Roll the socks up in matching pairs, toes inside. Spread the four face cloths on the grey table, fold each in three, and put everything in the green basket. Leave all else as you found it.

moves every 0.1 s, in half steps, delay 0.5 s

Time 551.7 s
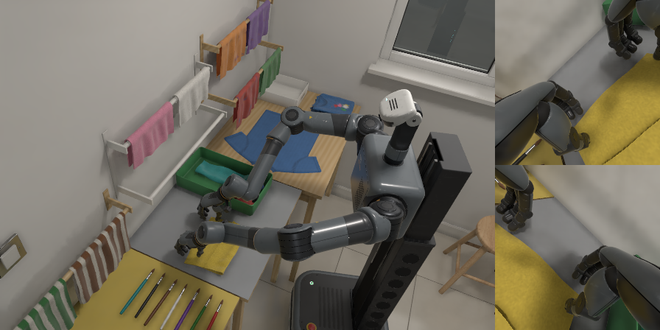C544 R481831512506600498404507527035t516521623i526573624m506573624r485573621e559748570 L466833471506600496585493447036t517479624i526427625m506427624r485427621e544735414

R502506499t500502500r500498500 L502506499501500502500t500497500i500501500m500501500r500505500
Rt501508499i500496500m500498500r501494500 L502506499t501491499i500504500m500502500r501506500e498500504
R502502499t500504500m500495500r500496500 L501506497t501482496i499509498m500505499
R502502499t501509498i500495499m500497499r500496500 L502506496499500498500t503472492i499515497m500508498
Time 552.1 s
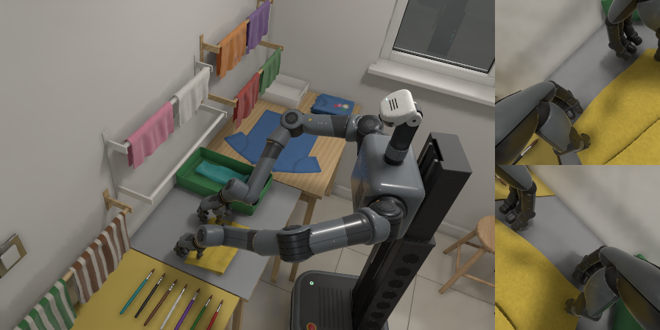C544 R481835511505600499404505527037t516520623i526574625m506574624r485574621e559751569 L465836470505600497584495447037t517480624i526426625m506426625r485426621e544738414

R503502498499500498500t500499500i500499500m500499500r500498500 L505504497t503470489i499517495m500510497r500503500
R506500499t500499500m500499500r500497500 L505502497499500498500t502479492m500509498r500504500
R506500499t501510498i500494499m500496499r500497500 L505500497t502487495i499510497m500507499r500505500
R506500499t502523493i499486497m500492498 L507500496499500498500m500506499r500504500
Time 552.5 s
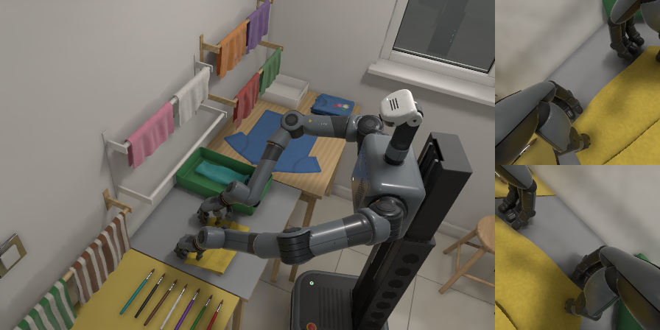C544 R481836511503600499404503527032t517524623i526572625m506573624r485570621e559752568 L465837470503600498585496447033t517477623i526428625m506427624r485431621e544738414

R506500499499500498500t503530489i499482495m500491497r500498500 L507500496t502486494i499513497m500507499r500504500
R505500497t503523491i499486496m500492498r500497500 L505500497r500504500
R503500498i499489496m500493498r500495500 L505502497t502484493i499515495m500507498
R504498500t502515493i499488496e497492499 L505502497r500504500
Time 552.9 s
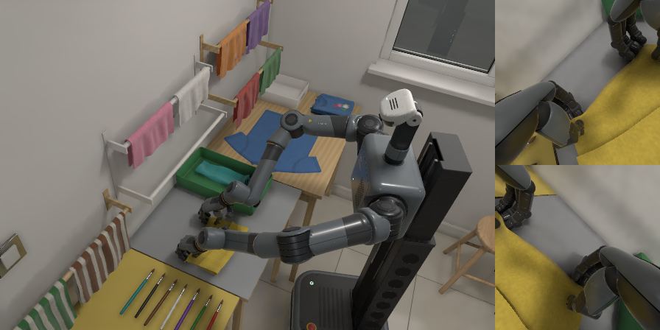C544 R482837510504600498404504527025t517527623i526569624m506569624r486567621e559752569 L466838469505600497585495447002t518456618i525439622m506436623r486435621e544738413

R504498500t502516492i499486495m500494499r500496500 L505502497t502482492i499516494m500507498
R503500498501500502500t502517492i499485495r500497500
Rm500494499r500497500 L503502498t502481491i499517494m500508497
R503500501t502518492i499484495r500497500 Li499518494r500501500
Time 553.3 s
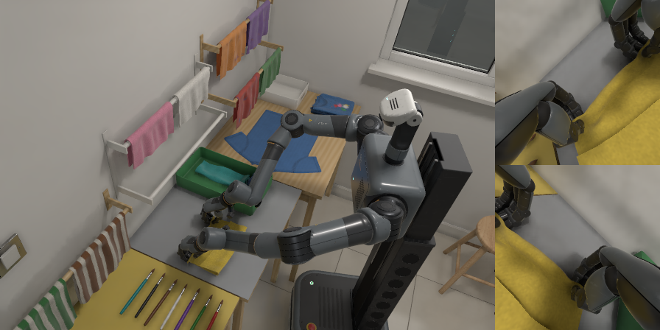C544 R483837510505600498404505527000t518544619i525560623m506561622r486563621e559752569 L468837469505600497585494447000t519456619i525439624m506439623r486440621e545737412

R504500500501500502500m500493498 L503502498t502480490m500508497
Rt503519491i499483494r500498500 Li498519493r500502500
R502500499t503520490i499482493m500492497r500498500 L502504496501500502500t502479490m500508497
Rt503521490r500498500
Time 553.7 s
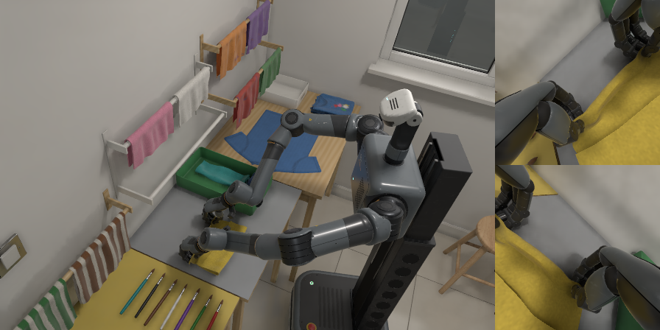C544 R484837510504600498404504527000t518544619i525560623m506559623r486559621e559751569 L468837468505600497585494447000t519455619i525438624m506440624r486443621e545737411

Rr500498500
Li498520492m500509496r500501500
Ri498481493m500492497 Lt502479489
Rr500499500
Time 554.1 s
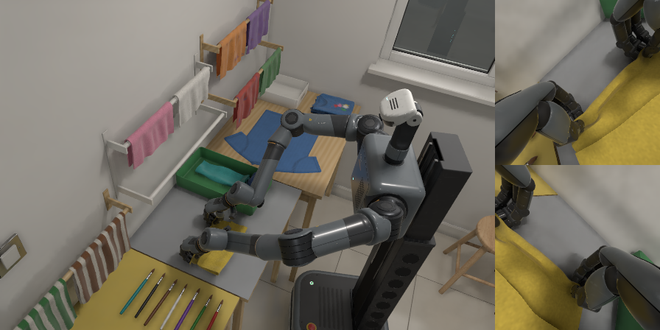C544 R485836510503600499404503527000t518544620i525560624m506558623r487557621e559751570 L469837468505600497585494447000t519456620i525438624m506441624r487444621e545738410

Rt503521489
R501494502501500502500t503522489i498481492m500491497r500499500 L502498499501500502500
R504484500501500506500t503523489r500499500 L503488498503500505500
R508476498503500510500 L503480498505500509500
R511474498503500510500i498480492m500491496r500499500 L503476498506500510500
R511476498503500510500t503523488r500499500 L506478499506500510500
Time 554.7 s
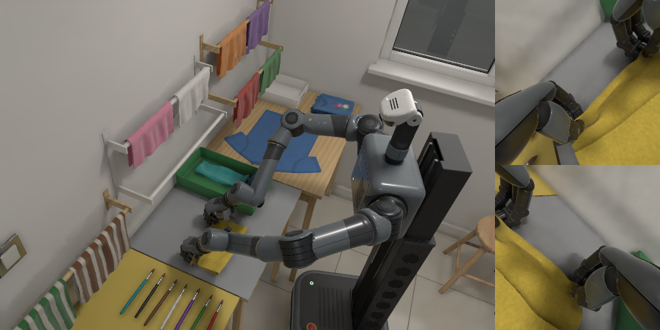C544 R485836510503600499404503527000t518544620i525560625m506557624r487554621e559751570 L469837468504600498585495447000t519455620i525438625m506441624r487445621e546738410

R510478497503500510500 L506480499508502509500
R513480495503500512500t503524488i498479491r500499500 L507482496509502511500
R515478494505500516500 L510482494511500515500
R519480493506500518500e499490503 L514482492512500516500
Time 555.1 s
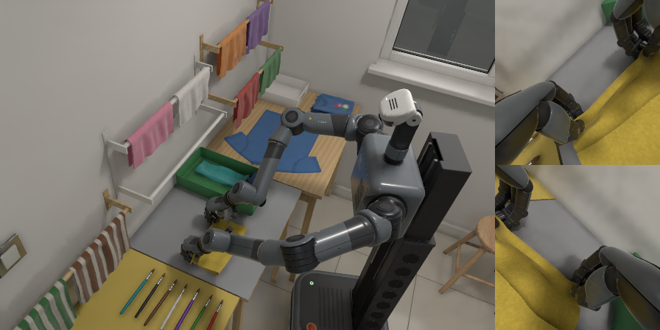C544 R486832509497600501404497527000t518544621i525560625m506557624r487553621e560749572 L469834468498600501585502447000t519455620i525438625m506441624r487445621e548739404

R522482490506500518500m500490496e501496502 L516482491512500516500
R524486489506500518500e500500500 L517486490510500517500
R526490489507500519500m500490495 L518492492510500517500
R526496489507500519500r500499500 L519498493512500516500
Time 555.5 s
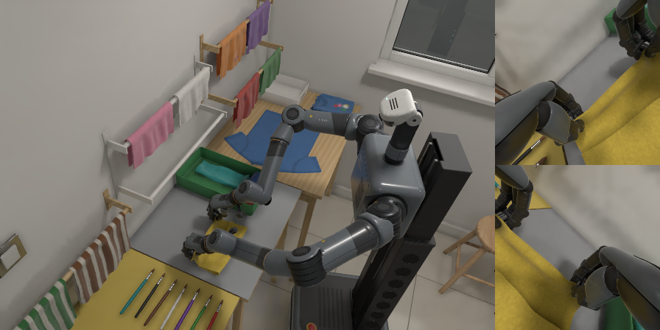C544 R488827509487599503405487527000t518544621i525560625m506557624r487552621e561748574 L471829467489599507584513447000t519455620i525438625m506441624r487445621e554744395

R526500489506500518500 L517500490512500516500
R526504489505500516500 L520504491512500516500
R525504488505500516500 L520504491512500516500
R525506488506500518500 L520506491511500515500
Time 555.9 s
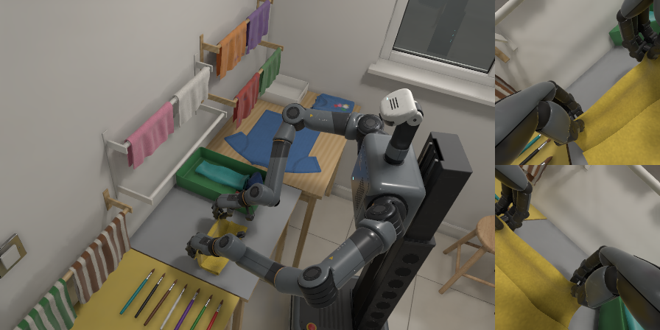C544 R493823507473596508408472526000t518545621i525560625m506557625r487552621e560747574 L474826466477596514581527448000t519455620i525438625m506441624r487445621e563754387

R526508489506500518500 L520506491511500515500
R525508490505500516500 L520508491511500515500
R523510491504500514500e498516480 L519510489510500513500
R520514491504500511500e498514480 L517512490507500512500
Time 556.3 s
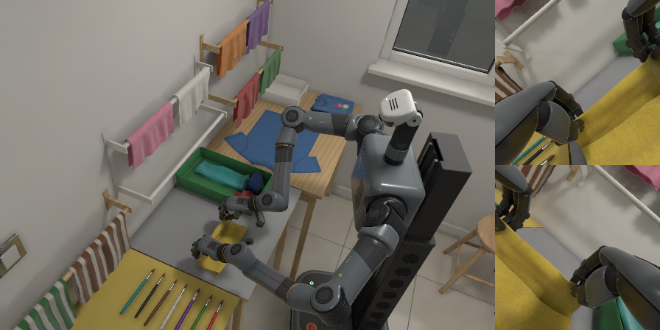C544 R498823504460591511412459525000t517545621i525560625m506557625r487551621e560751572 L478826464465591522577541451000t519455620i525438625m506441624r487445621e574767382

R520518491504500511500e500518484 L516516491506498510500
R519520493504500511500i498478491e501524481 L516518491508498509500
R518522494503500512500e501526478 L516518491508500509500
R515518494503500510500 L513516490505500509500
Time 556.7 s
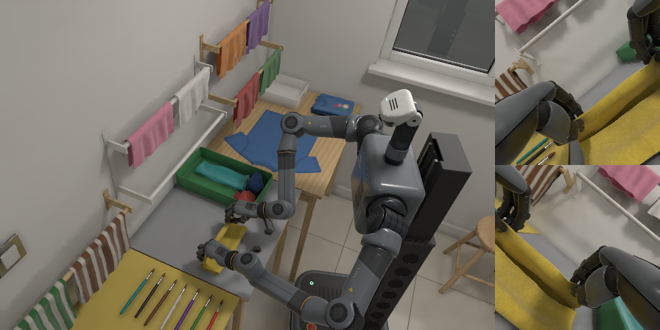C544 R503825502451586514418449524000t517545621i525560625m506557625r487551621e560755569 L482827463457586528572551454000t518455620i525438625m506441624r487445621e587781382

L506508494
L502502499
hold
hold
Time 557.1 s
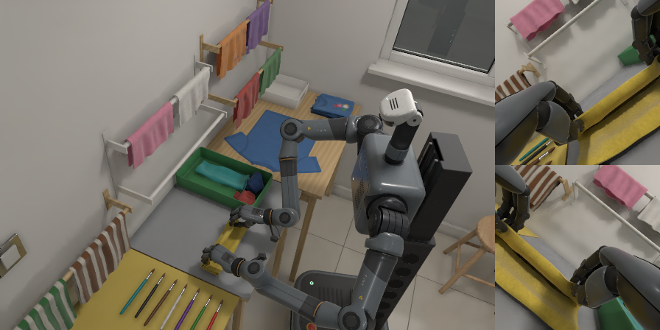C544 R507829500442580516423440522000t517545621i525560625m506557625r487551621e560760564 L486831461450580532568560457000t519454620i525438625m506441624r487445621e600794389

hold
R503500501499500498500t503521490i498480492m500490496r500501500 L501498497t501485494i499517494m500507497
R504500500t501509496i499487495m500495497r500504500 L502498496499500498500t501488495i499516494
R506498499499500498500t500493501i500498498m500502499r499507500 L505498497498500497500t500494498i499512496m500505498r500498500
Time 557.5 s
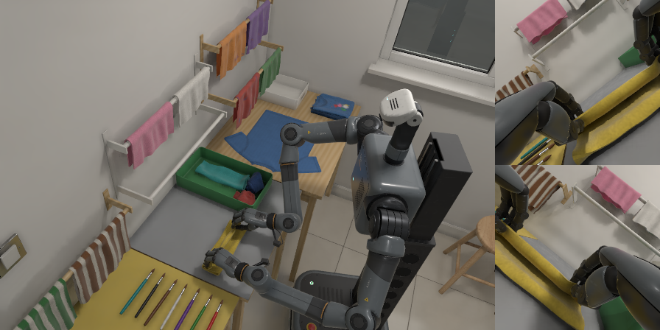C544 R508830500441579517424438522000t517545621i525560625m506557625r487551621e560761563 L487832460448579533566562458000t519454620i525438625m506441624r487445621e603797391

R508496498498500497500t499490503i500499499m500502500r499508500 L508496498498500497500t499505501i500506498m500501499r500495500
R510494497t499483503i501505499m500508500r499508499 L509494495t498516503i500498499m500495500r499492500
R511492496500500496500i500503500m500505501r500505500 L510492497498500497500t498514504i500500499m500498500
R512490493498500489500t500488501i501508500m500508500r499509500 L512488500495500491500t499518502i501492500m500492500r499491500
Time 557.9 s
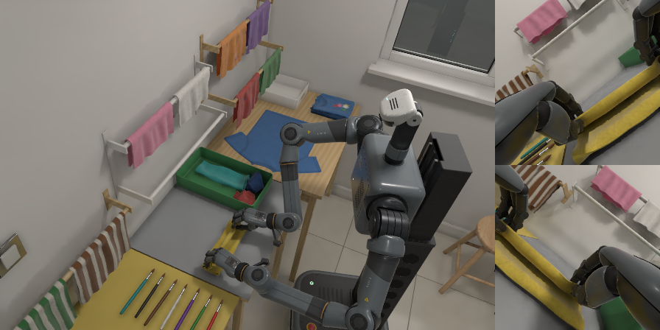C544 R508830500441579517424439522000t517545621i525560626m506557625r487552621e560761563 L487832460448579533567561457000t519455620i525437625m506440625r487445621e603796390

R512488493496500486500t500499500i500502500m500501500r500503500 L515486498492500486500t500507501i500497501m500497500r500496500e458424448
R516484491495500484500t500496500i501506500m500506500r499507500 L518484492491500484500t500507500i501493501m500493500r499493500e453406446
R520478491494500482500t500500499i500502500m500502500r500502500 L522480490489500485500t500501500i500498500m500498500r500498500
R524476489494500482500t500494500i501507500m500507500r499508500 L525476490489502485500t500505500i501494500m500493500r499493500
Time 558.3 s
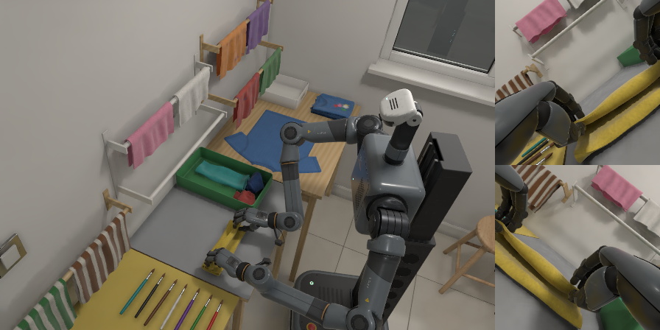C544 R510829499444581516422441522016t517530624i525563624m506563625r486561620e560761564 L489830459450581531568559457012t517466623i525438624m506437624r486439621e602793386

R523476491495500484500 L525478490491502484500
R513484495497500490500 L516486491494500490500m500496500
hold
hold
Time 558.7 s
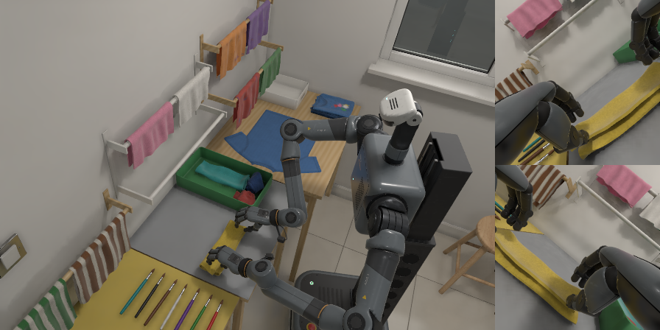C544 R514826497454588513416452524026t517525624i525568624m506568625r486568621e560758567 L493827457459587525574548453027t517475624i525431625m506432624r486432621e593774375

hold
R497496499497512495500t500498500i500501500m500501500r500501500e497500490 L496496500496516498500t500501500i500499500m500499500
R493490500494524490500 L493490500495530496500t500502500i500498500r500499500
R487488498494528490500t500498500i500502500m500502500r500502500 L489488497495536496500
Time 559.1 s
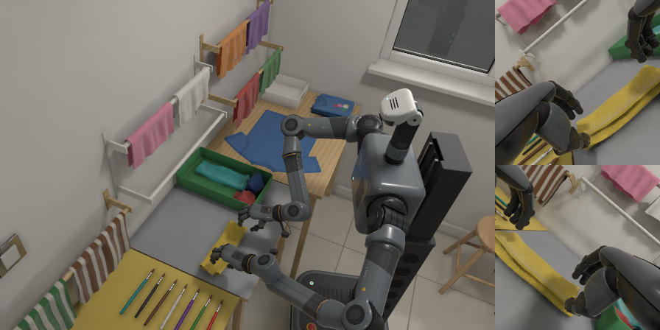C544 R518823496460591511412459525035t517521624i526573624m506573625r485573621e560756569 L497824455465591522577541451035t517479624i526427625m506427624r485427621e589762372

R487490498492528491500t500498500 L490492499494536497500t500502500m500499500r500498500
R488490500492528491500t500498500i500502500m500502500r500502500 L490492499493536495500i500499500m500499500
R489492502494530490500t500498500m500502500 L490492499494536494500i500499500m500498500
R488492500494530490500t500498500i500502500m500502500r500502500e496508477 L490492499494534494500t500501500r500499500
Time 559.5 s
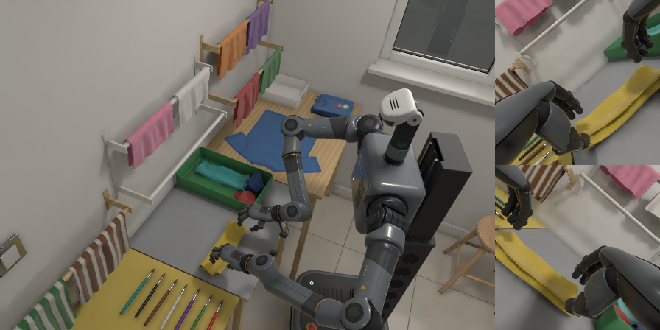C544 R517822496465593512413463534037t517520624i526574624m506574625r485574621e560757567 L496823456469592523572539442037t517480624i526427625m506426624r485426621e586758372

R490494499492528491500t500498500m500502500 L492494498493536495500t500502500i500499500r500499500
R489494502495528491500t500498500i500502500r500502500 L492496498493536495500i500499500m500499500
R489494502494528490500t500498500i500502500m500502500r500502500 L491498501494534497500i500498500m500499500r500499500
R489496502492528491500e495498480 L490498503494534497500i500499500r500499500
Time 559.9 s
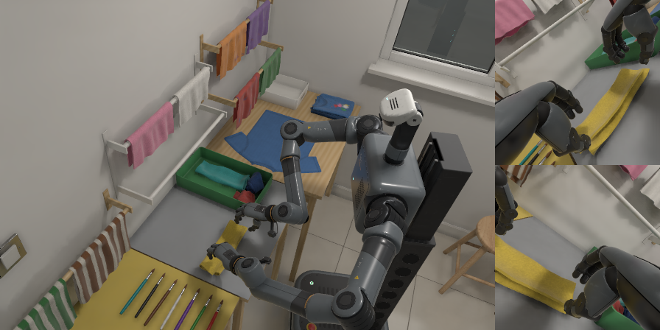C544 R515820496476596514421472554041t516518624i526576624m506576625r485576621e560761563 L494821455479594526554533423040t517481624i526425625m506425624r485425621e578748374

R489498504492528491500e492484482 L492498502494536494500
R489498504492528493500e491480484 L491500501495536496500
R490500506491528496500t500499500i500501500m500501500r500501500e492478491 L491502501496534500500
R491500508489528497500e493482492 L492504502496532500500
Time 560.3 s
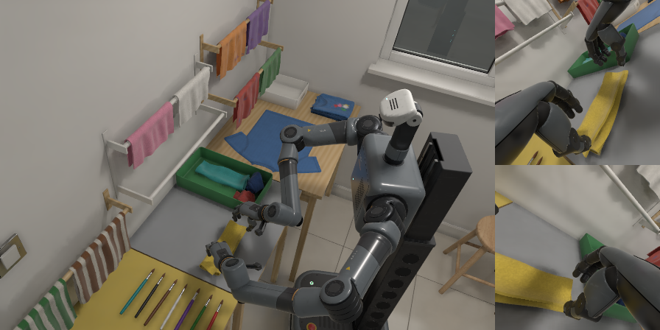C544 R513819496486598513433481572045t516516624i526578624m506578625r485578621e560763558 L492821455489596525532528409043t517483624i526424625m506424624r485424621e570746379

R490500506489528497500e494480494 L490504503496532500500
R488500507489528497500e493480492 L491508505496534500500
R488502507488528495500t501499500e494482494 L490510503496534500500t500501500r500499500
R490502506488528495500e498494497 L492510502496534500500
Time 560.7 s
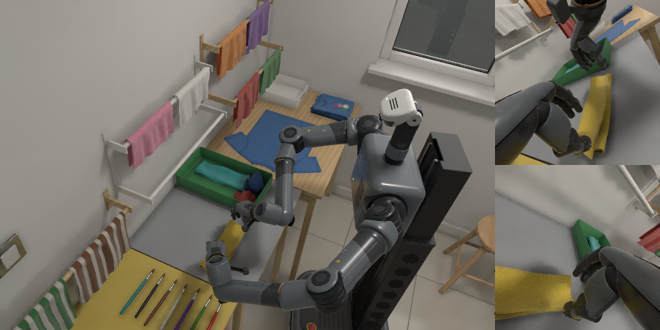C544 R510819497494600507452491587047t516515624i526579624m506579625r485579621e558759555 L490821455498597523504523403043t517483624i526423625m506423625r485423621e562747386

R491502505489528497500i500501500r500501500e502508496 L493510504497534502500
R494504506489528497500t500499500e503510498 L493512504497534502500
R494506506489528497500 L495512503496532500500
R495504503489528497500 L495514503496532500500
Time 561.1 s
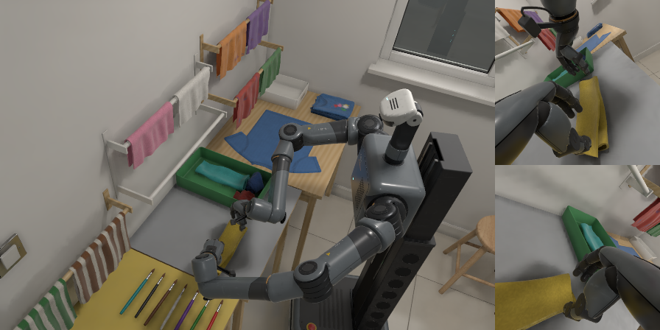C544 R508819498498600499472501596048t517514624i526579624m506580625r484580621e557755554 L488823455504598520478520405044t517483624i526423625m506423625r485423621e555750396

R498504504489526497500 L497514502496532500500
R499506503492516498500 L499514503496520500500
R499504503 L501514502498506501500
R500504500 L502518499
